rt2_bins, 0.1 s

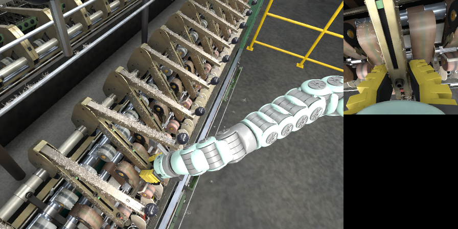R 792 -136 1245, 49 -40 -77, -68 -73 -6, 19. Camera 906 153 1879, -31 -57 -76, -93 35 12

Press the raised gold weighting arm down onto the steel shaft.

0 131 125 123 122 122 129 237
